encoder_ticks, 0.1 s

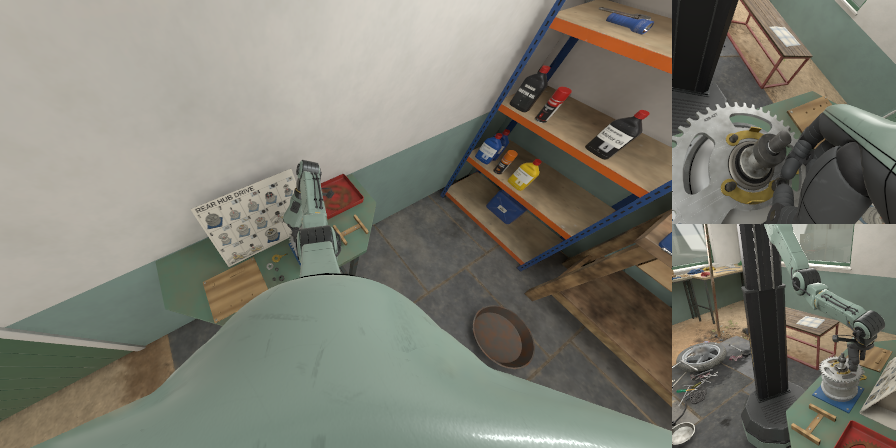R joints -6 40 45 22 -108 -136, 609 107 145, 7 -5 -100, -80 59 -9, 0, tips 22 42 129, 24 69 130, 8 53 76, -13 51 68. Torso joints 827. Base. Head -3 58. Camera 99 -3 992, 53 -3 -85, -5 -100 0
1984,2500,2561,2298,818,505,0,22,42,129,24,69,130,8,53,76,-13,51,68,827,0,0,2048,2012,2709

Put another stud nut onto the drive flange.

2008,2458,2636,2352,848,659,0,23,49,125,26,63,127,8,53,76,-13,51,68,826,0,0,2048,2013,2708
